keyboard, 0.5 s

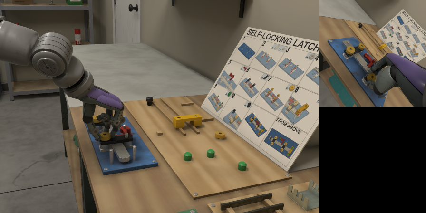R -123 331 692, 0 100 0, 79 0 61, 16, tips 12 31 121, 24 60 122, 6 66 123, -8 29 64, -17 31 56. Base. Camera 376, 1 35 94, 100 -3 0

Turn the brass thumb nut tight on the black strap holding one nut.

> r2 z4 thumb -8 -25 10 index 2 9 3 middle 1 18 7 ring 0 0 1
